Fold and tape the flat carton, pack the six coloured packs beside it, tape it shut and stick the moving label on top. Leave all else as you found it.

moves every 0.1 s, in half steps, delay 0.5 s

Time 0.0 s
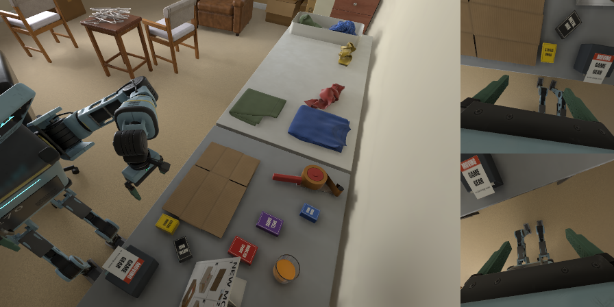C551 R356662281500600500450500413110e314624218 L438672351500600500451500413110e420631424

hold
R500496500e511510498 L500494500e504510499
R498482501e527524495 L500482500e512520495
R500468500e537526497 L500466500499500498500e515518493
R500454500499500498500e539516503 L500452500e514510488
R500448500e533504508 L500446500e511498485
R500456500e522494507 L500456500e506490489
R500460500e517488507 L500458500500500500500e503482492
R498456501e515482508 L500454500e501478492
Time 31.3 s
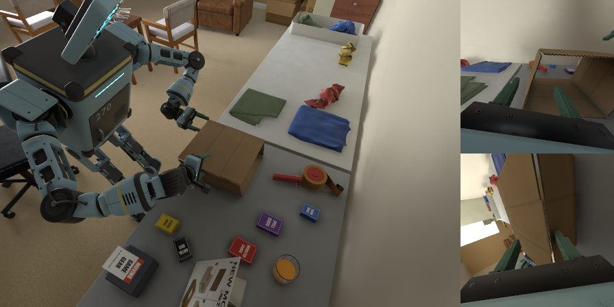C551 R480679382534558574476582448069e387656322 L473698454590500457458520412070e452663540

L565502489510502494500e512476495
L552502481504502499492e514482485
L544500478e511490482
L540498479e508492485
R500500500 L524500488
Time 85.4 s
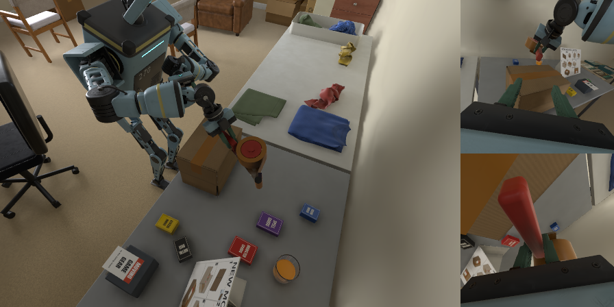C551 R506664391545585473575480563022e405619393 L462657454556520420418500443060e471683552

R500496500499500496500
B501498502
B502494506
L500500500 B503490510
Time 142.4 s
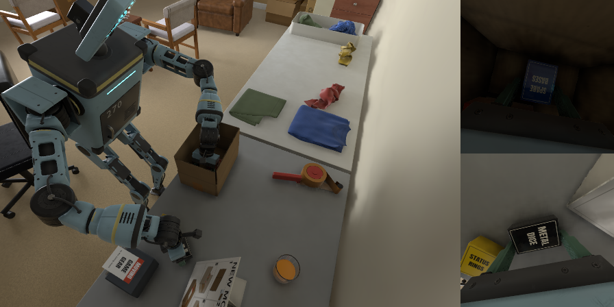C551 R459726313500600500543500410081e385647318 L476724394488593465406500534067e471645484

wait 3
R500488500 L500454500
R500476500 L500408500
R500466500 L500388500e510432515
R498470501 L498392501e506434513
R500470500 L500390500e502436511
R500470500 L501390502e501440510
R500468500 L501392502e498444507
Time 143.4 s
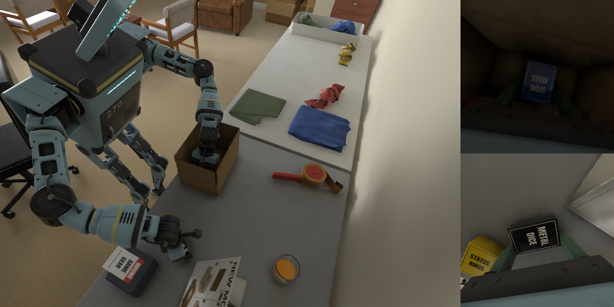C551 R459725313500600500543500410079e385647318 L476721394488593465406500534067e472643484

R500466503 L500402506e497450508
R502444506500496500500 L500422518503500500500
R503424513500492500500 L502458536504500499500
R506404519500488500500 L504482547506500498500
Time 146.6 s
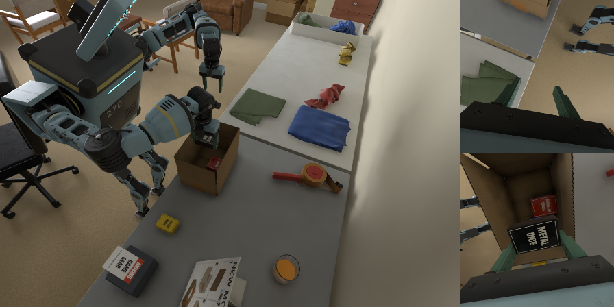C551 R478671400500600500594500467079e420623348 L481672492500600499403500526067e455614564

R528504590e533498578 L501500502
R523512578502502499500e527502571
R520524562e520506560
R512556535
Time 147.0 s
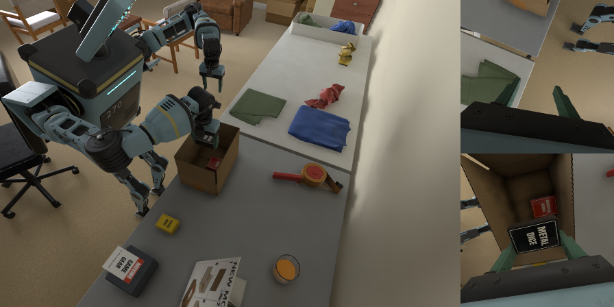C551 R479671402500600500594500466079e422623351 L481672491500600500403500526067e456614563

R505582512
R500600500500500500500
R500600497
R500602500
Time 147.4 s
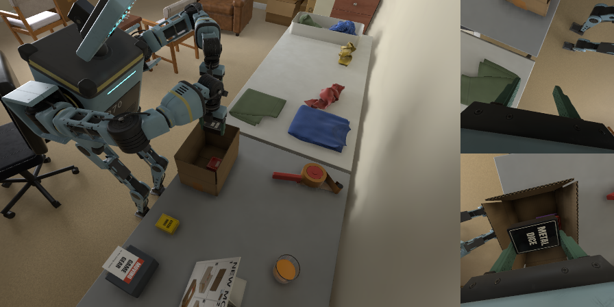C551 R485673421500600500594500466079e429623368 L481672492500600500403500526067e456614563

R500602500e498550507
R500600500e498546510
R499596498
R499578498
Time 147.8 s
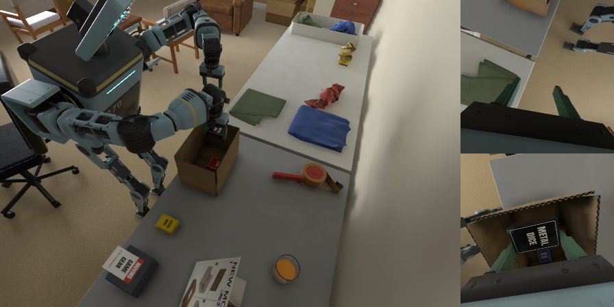C551 R486689426500600500594500465079e431632372 L481672491500600500403500526067e456614563

R500554500499500498515
R500530500
hold
hold
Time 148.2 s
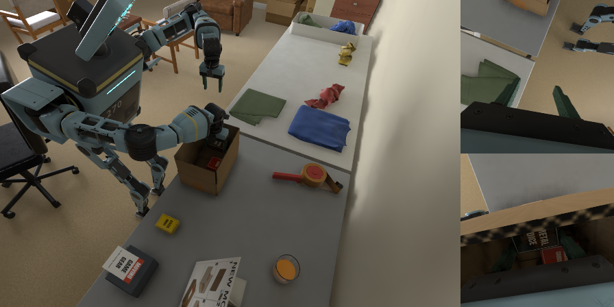C551 R486711426500600500594500466079e431643374 L481672492500600500403500526067e455614563

hold
hold
R500456500
R500412500
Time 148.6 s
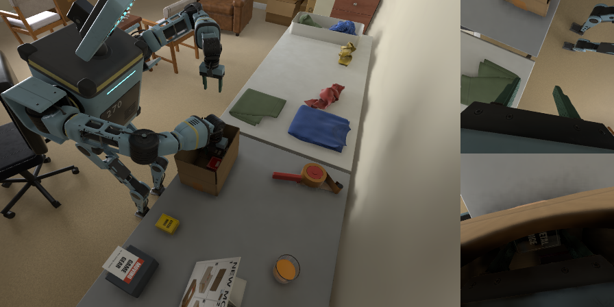C551 R486724426500600500594500465094e430651376 L481672491500600500403500526067e455614563

R501394502e505438485
R500400503e504440489
R500398500e502444490
R500400500501500502500e500448494
R500396500e500446497
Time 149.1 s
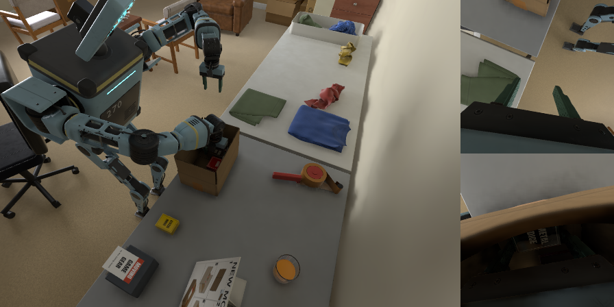C551 R486720426500600500594500465094e430649375 L481672491500600500403500526067e456614563

R497402500e499448498 L500500497500500500507
R487422485 L498500483
R474438467500502500500 L496498461500502500521
R457468442500506500500 L493498434
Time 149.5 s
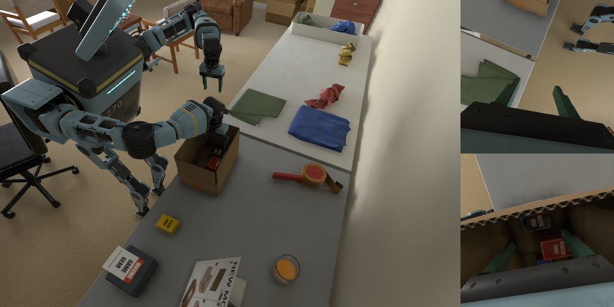C551 R486698426500600500594500465094e431637372 L481672492500600500403500526067e456614563

R446488425500506500500 L493496416500502500512
R439498418501506502500e454498407 L492498409e540476421
R436500417501506502500e448498410 L491498407500502500500e536476416
R436500420498506501500e444500417 L492496409500504500500e530480416
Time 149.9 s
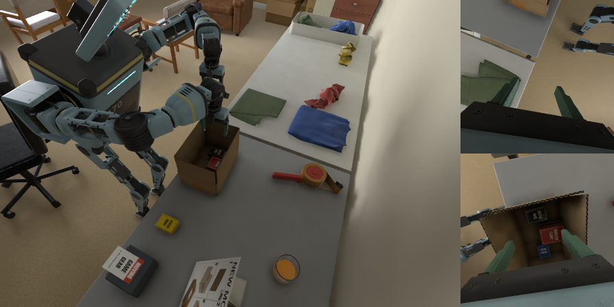C551 R485677425500600500594500466094e430626370 L481672490500600500403500526074e456613562

R436502420500506503500e440504422 L491498410e526488417
R439498420501506502500e435502424 L492496409497502500500e522488415
R438500419501506502500e427502428 L492500409498504501500e515492413
R438498419498506501500 L492496409
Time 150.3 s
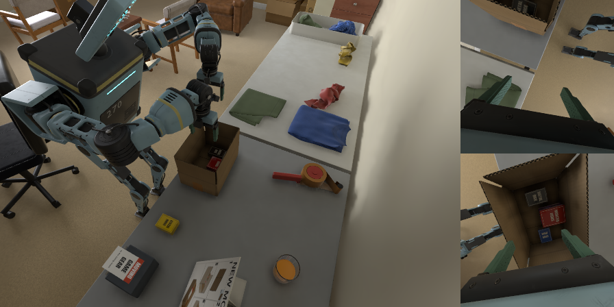C551 R474673410501600500592500462094e423624352 L480672474500600500404500527099e464609548

R438500419498506501500 L491496410499502498500
R438502419498506501500 L491500410499502498500
R439498420500506500500 L492498409500504500500
R438498419501506502500 L492498409e491502410
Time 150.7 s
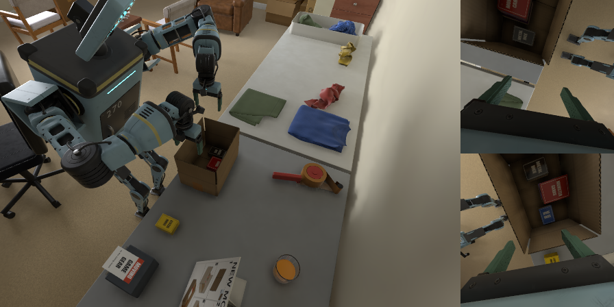C551 R461673392500600500590500457094e409624334 L479671454500600500404500529099e470606529

R438500419500506503500 L492498409499502498500e486500414
R438498419498506501500 L492496409499504498500e482504412
R443498425500506500500 L492496417e478510416
R465500454500504500500 L494500450e487508451
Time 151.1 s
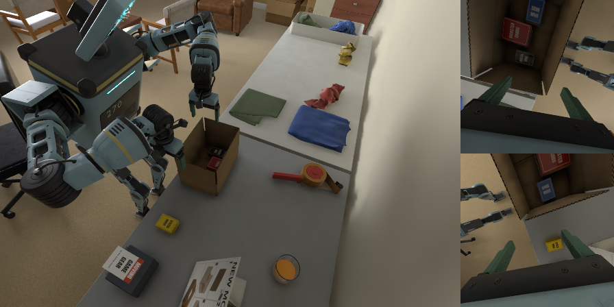C551 R447672374500600500588500453094e392625321 L477670434500600500405500531099e472606509

R488500484 L499500480
hold
hold
hold
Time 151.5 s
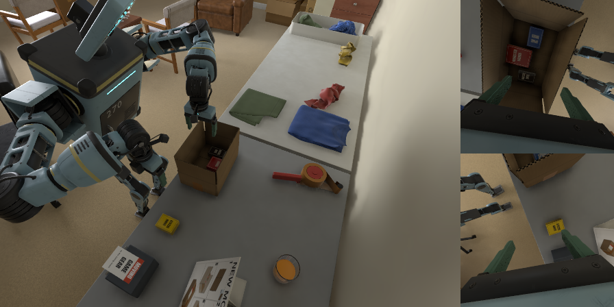C551 R434672357500600500586500449094e371627312 L476670414500600500406500534099e470607489

R499500498
R499500498
R499498498 L500498500
hold
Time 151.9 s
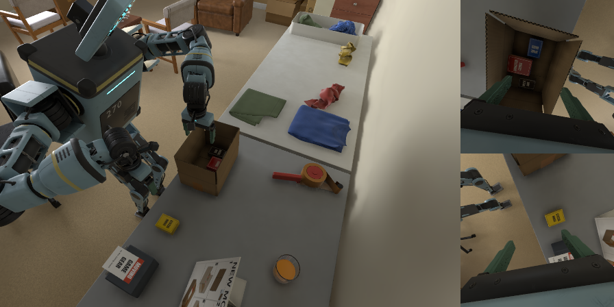C551 R430672351500600500585500448094e364628310 L475670407500600500406500534099e468608482

hold
hold
B500499500
B500496500
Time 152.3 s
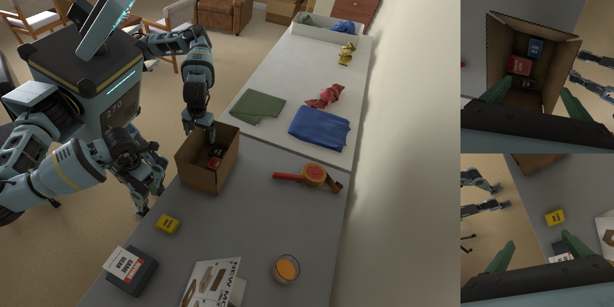C551 R430672351500600500585500448094e364628310 L475670407500600500406500534099e468608483

B499491499
B499487498
R497502497 B499483498
B498478498
B498474497
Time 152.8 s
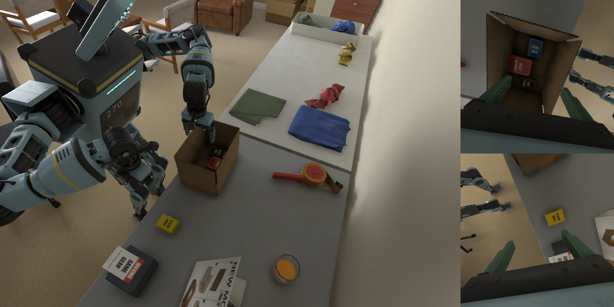C551 R429672350500600500585500448094e364628310 L475669407500600500406500534099e468607482

B498472496
L499500498 B497469496
B497467497
B497465496
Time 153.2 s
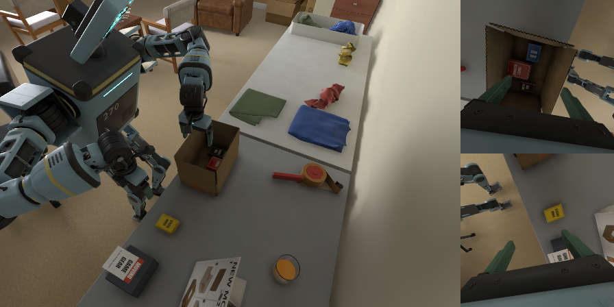C551 R427672345500600500585500447094e361628305 L473669401500600500406500534099e466608477

B497463496
B497462496
B497462496
B496463495
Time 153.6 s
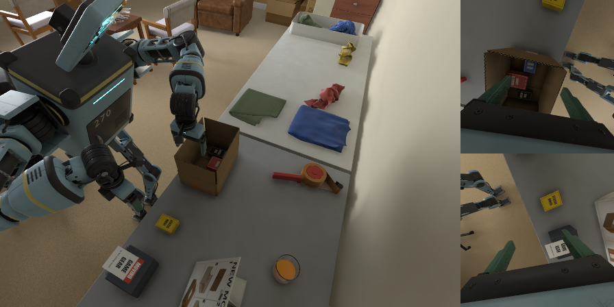C551 R421672334500600500584500447094e354628294 L467670389500600500407500535099e461608465

B496464496
B497465496
B498467496
B498469496
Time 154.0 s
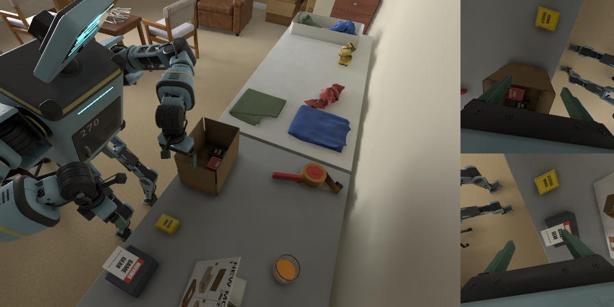C551 R412672318500600500584500446094e346628280 L459669374500600500407500537099e454608449

B498473497
B498476498
B498480498
B498483498
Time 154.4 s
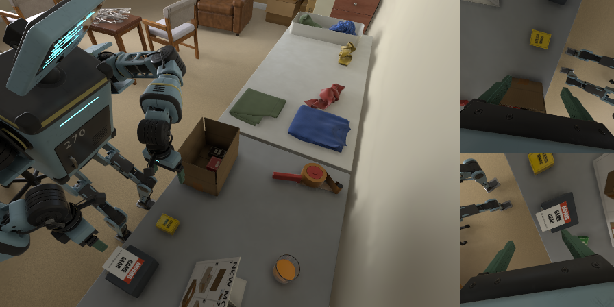C551 R403672303500600500583500444094e336628266 L451669358500600500407500538099e447608434

B499488498
B499492499
hold
hold
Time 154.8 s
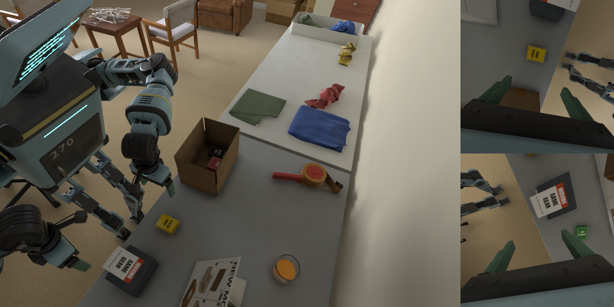C551 R397672291500600500583500444094e330628255 L445669346500600500408500539099e442608422

hold
hold
hold
L500538500
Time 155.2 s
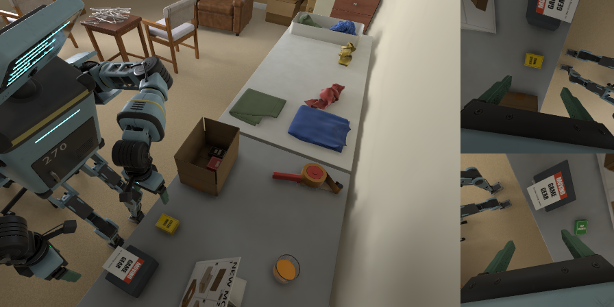C551 R394672286500600500582500443094e326628250 L442669340500600500408500539099e439607416

L501578502
L501596502e510548494
L500592500e506542492
L498590501e506544495
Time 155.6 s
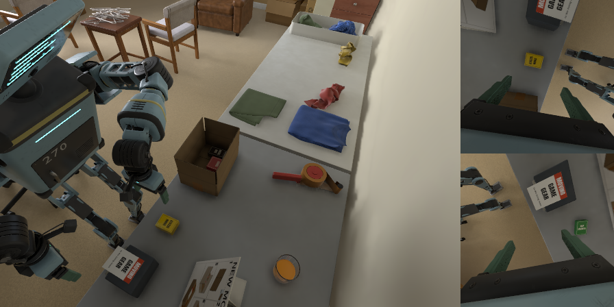C551 R394672286500600500582500443094e326628250 L442669340500600500408500539099e439608416

L498584501e505544493
L500552500e502528496
L500516500e500508500
L500500500e500498503
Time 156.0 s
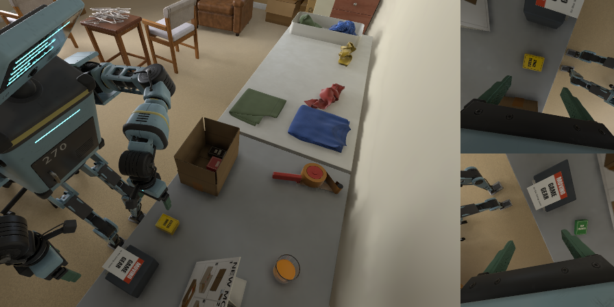C551 R394672286500600500582500443094e326628250 L443683340500600500408500539099e441614415

hold
L503504500
L519518494
L533542492
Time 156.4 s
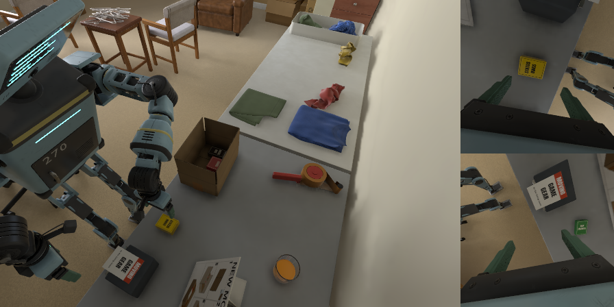C551 R394672286500600500582500443094e326628250 L442700341500600500408500539099e442623414

L524562495498498501500
L509574498
L500576500e494540487
L499570498
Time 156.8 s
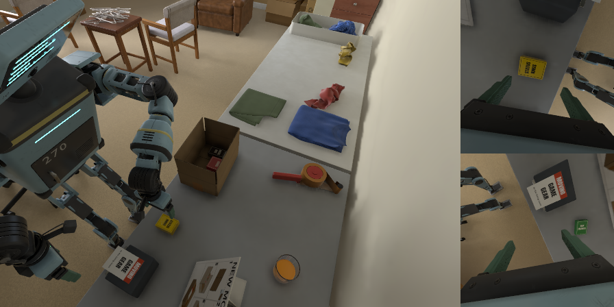C551 R394672286500600500582500443094e326628250 L443700341500600500408500539099e442623414

L499556498
L500544500
L502522499
hold
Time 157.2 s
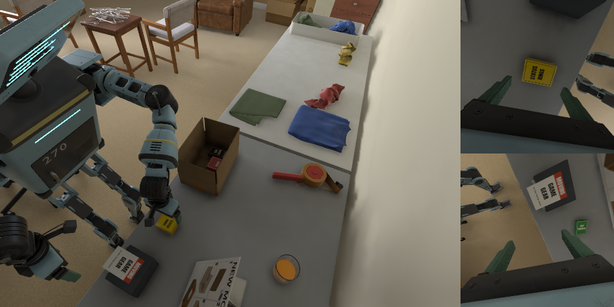C551 R394672286500600500582500443094e326628250 L447712340500600500408500538099e441632412

hold
L501500502500500500460
L501500502500500500460
L500500500500500500460
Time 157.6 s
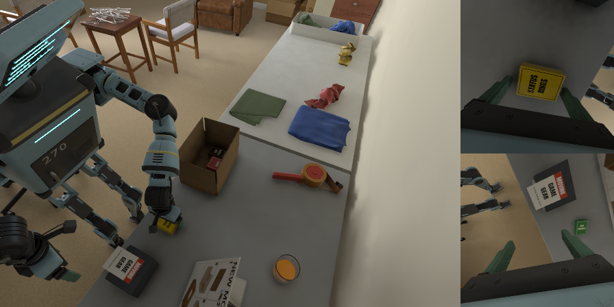C551 R394672286500600500582500443094e326627250 L447725340500600500408500539099e440639409

L500500500500500500460
L500500500500500500490
L500500500500500500490
L500500500500500500490
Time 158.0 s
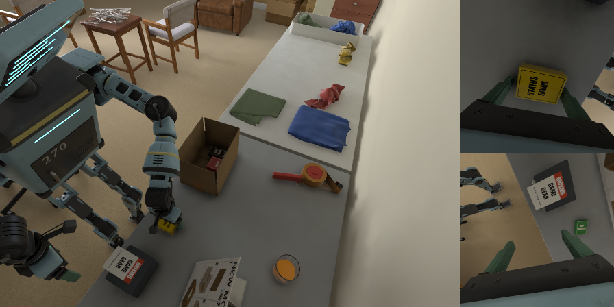C551 R394672286500600500582500443094e326627250 L447726340500600500408500539086e440640409

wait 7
L501500502
hold
hold
hold
L498454501
R502502496500502500500 L500410503e512440514
R505504490500510500500 L504388507e511426519
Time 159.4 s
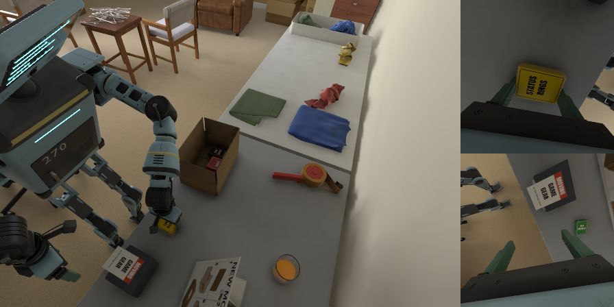C551 R394672286500600500582500443094e326627250 L447726340500600500408500539075e440640410

R508512482500518500500 L506392513e511436528
R513514475500524500500 L509394516e508438528
R516516473500528500500 L509398519e505442527
R516514473500528500500 L510392521502498499500e502442530
R513518473500528500500 L508398522e499446530
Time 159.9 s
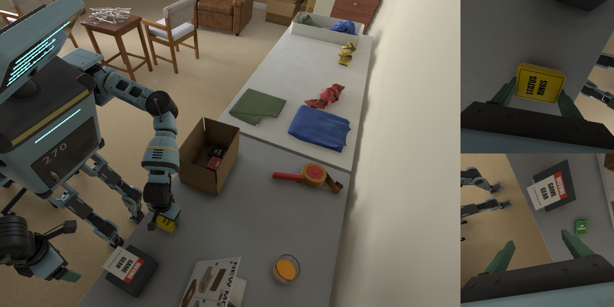C551 R394672286500600500582500443094e326628250 L447717340500600499408500539075e441634411

R515518471500528500500 L514402525e498448531
R515516471500528500503 L515416532e499456533
R516516470500530500500 L525438550e506470550
R517520467500534500500 L535464571e512480569
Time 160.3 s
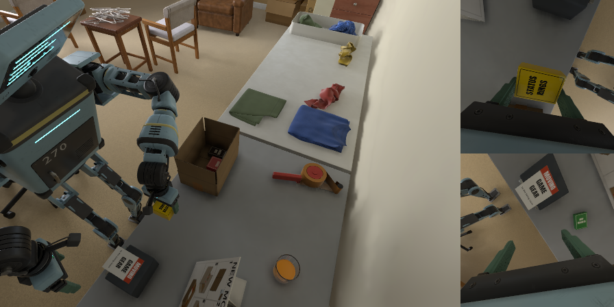C551 R397675281500600500571500430094e326628250 L449693343500600499408500538075e443620418

R519520467499534498500 L541484587500498500500e513488582
R521518466499534498500 L546492595e512496587
R518522466500534500500 L547500597e509506587
R518518463500536500500 L547498597500498500500e504506587
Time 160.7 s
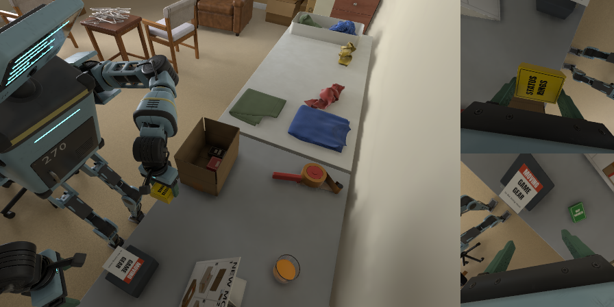C551 R400678275500600500555500416095e327629250 L451672349500600500407500538075e443609425

R517522464500536500500 L545502598e500508582
R518520466500534500500 L546498595e494508582
R520518465500534500500 L546498595500498500500e490508577
R520520465500534500500 L546500595e488508571
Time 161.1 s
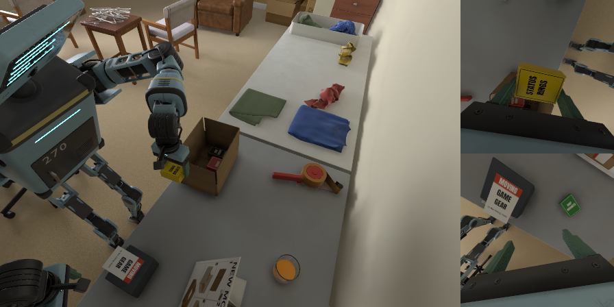C551 R404683268500600500532500405097e328631250 L459667367500600500407500537075e445606442

R520522465500536500500 L546500595
R521522463499538498500 L543502592
R522528455499544498500 L538510581503498500500
R526528448500550500500 L533510569
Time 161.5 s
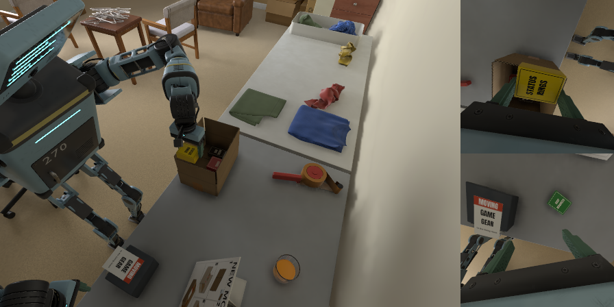C551 R408687260500600500505500400097e331632250 L469667388500600500407500536075e445608461

R530532443500558500500 L527516556e488508532
R531532441500558500500 L522518544
R518522463500536500500 L511510525
R506506489499512498500 L504502507
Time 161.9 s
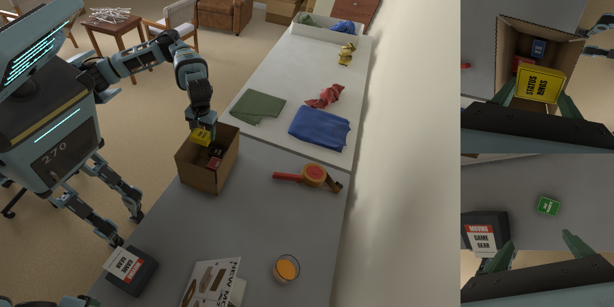C551 R413692253500600500478500402097e335634251 L479668409500600499406500535075e442611476

L500500500
hold
hold
R502500499
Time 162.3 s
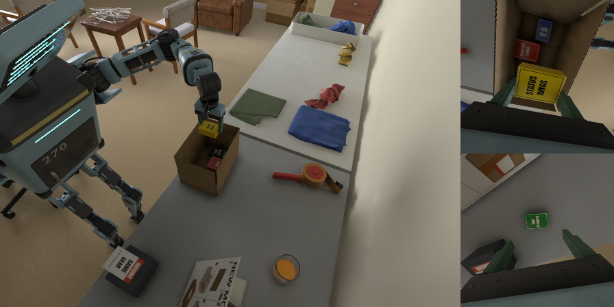C551 R419699241499600501440500420097e343637253 L485671422500600500406500535075e440613483

R498502501 L493500480
R495504507500502500500 L483500446
R492506509 L476502420500498500500
R492508512500502500500 L474504412e520490443
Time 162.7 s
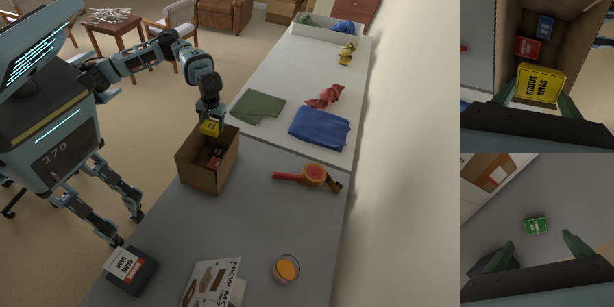C551 R420700239500600500436500423097e344638254 L485671423500600501406500535075e439614484

R492508512500504500500 L472504413e517488440
R492508512 L473502417e514488437
R492516509500502500500 L481520435497498500500
R497530505 L490548464
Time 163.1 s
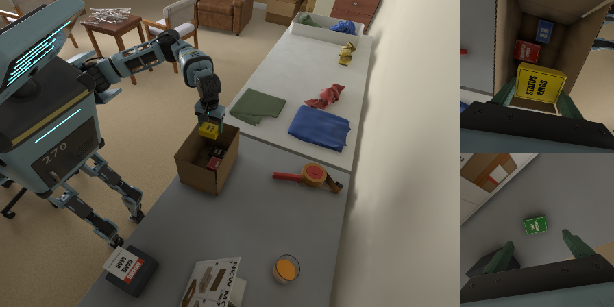C551 R419700240500600500436500424097e343638254 L484672418500600501406500534075e441613481

R500540503 L497576487
R501540502e507510502 L500588497
R500542500e505508503 L500596500e511540491
R499542498 L500598500e508540488
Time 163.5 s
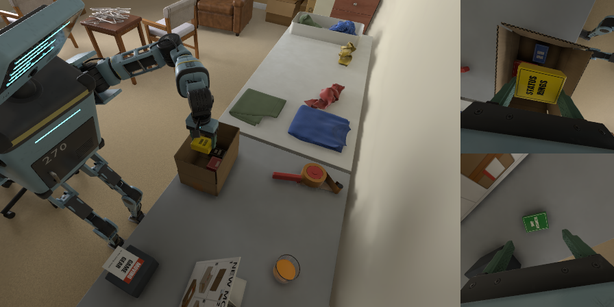C551 R418702243500600500434500425097e341638253 L478672399500600501406500534075e445611467

R499542498 L500594500e508542485
R500542500 L500590500e507544486
R500544500 L500576500e505538488
R500544500 L500556500e502528490
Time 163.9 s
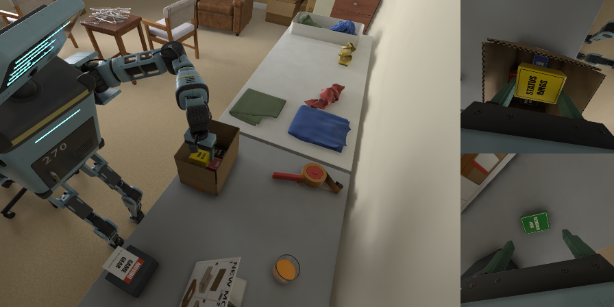C551 R417709243500600500434500425097e341641253 L477687394500600500406500533075e447618463

R500536500 L499536498
R500516500 L500514500
hold
hold
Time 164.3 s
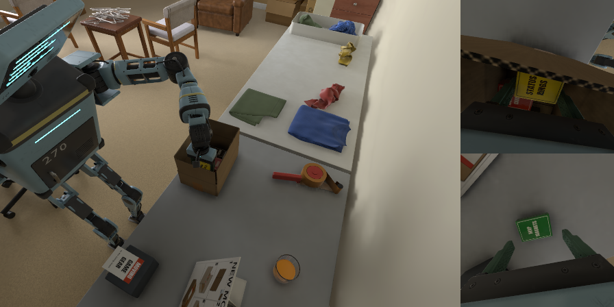C551 R417719243500600500434500425097e343644254 L477708394500600500406500533075e449627460

R500500500500500500460 L500500500500500500515
R500500500500500500460
R500500500500500500460
R500500500500500500460
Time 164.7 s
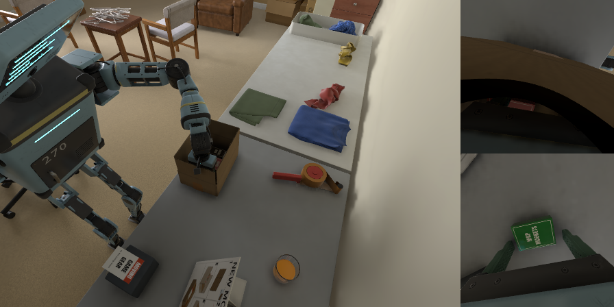C551 R417726243500600500434500425097e344647255 L477716394500600500406500533075e449631459

R500500500500500500460
R500500500500500500490
R500500500500500500490
R500500500500500500490
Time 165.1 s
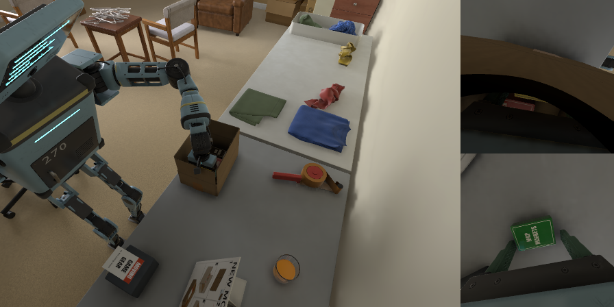C551 R417726243500600500434500425082e344647255 L477716394501600500406501533090e449631459

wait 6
R503500503
hold
hold
hold
R500486500 L500456500
R500472500 L500412500
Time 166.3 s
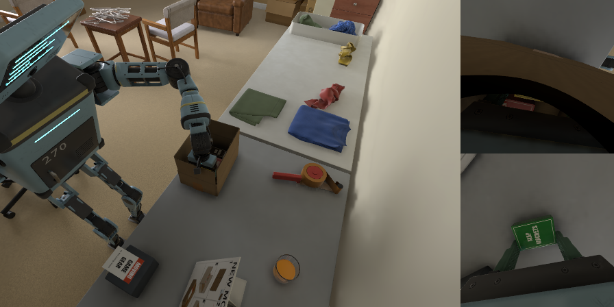C551 R417726243500600500434500425069e344647255 L477716394501600500406501533090e449631459

R500464500 L501392502e495446515
R498466501 L498398501e494448511
R500466500 L500396500e492452509
R501464502 L498398501e491454508
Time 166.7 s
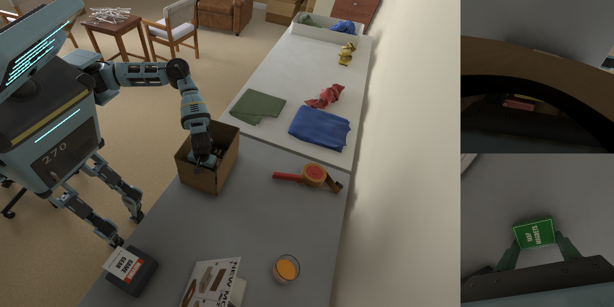C551 R417726244500600500434500425069e344647255 L477716394500600500406500533090e449631459

R502466509500496500500 L495408510501502502500e488454513
R507464520500490500500 L487420519
R518458548500476500500 L473448534500504500500
R524458574501460502500 L464478547500504500500
